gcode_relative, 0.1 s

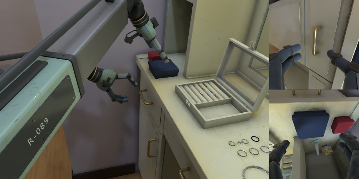R 827 -67 944, 48 -26 -84, 64 76 13, 114, tips 0 -66 146, 12 65 147, -12 65 147. L 745 16 779, 57 -57 -59, 42 -42 81, 58, tips 0 38 146, 12 -37 147, -12 -37 147. Camera 99 -402 1287, 72 44 -54, 52 -85 0

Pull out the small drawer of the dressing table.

T1 G91 G1 X0.8 Y-0.9 Z-3.5 A0.0 B0.0 C0.0 S114.3
T2 G91 G1 X1.8 Y-2.1 Z-2.0 A0.0 B0.0 C0.0 S42.2
T2 M100 (thumb) 0.0 -6.1 0.0
T2 M100 (index) 0.0 6.2 0.0
T2 M100 (middle) 0.0 6.2 0.0
